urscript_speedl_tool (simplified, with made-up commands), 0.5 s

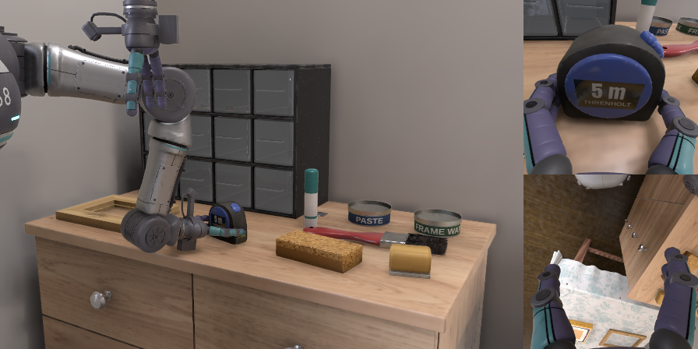R -136 52 640, 0 100 0, 8 0 100, 83, tips 0 -50 96, 8 49 97, -8 49 97. L -70 307 968, 70 19 68, 70 0 -72, 76, tips 0 43 96, 8 -44 97, -8 -44 97. Camera 331, 0 21 98, 100 0 0

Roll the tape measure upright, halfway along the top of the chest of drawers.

right: speedl(in_tool([0.000, 0.000, 0.000, 0.00, 0.00, 0.00]), a=5)
right: rq_move(0)
right: set_thumb([0.000, 0.000, 0.000])
right: set_index([0.000, 0.000, 0.000])
right: set_middle([0.000, 0.000, 0.000])
left: speedl(in_tool([0.020, 0.001, -0.014, 0.00, -0.13, 0.01]), a=5)
left: rq_move(0)
left: set_thumb([0.000, 0.015, -0.001])
left: set_index([0.000, -0.010, 0.000])
left: set_middle([0.000, -0.009, 0.000])
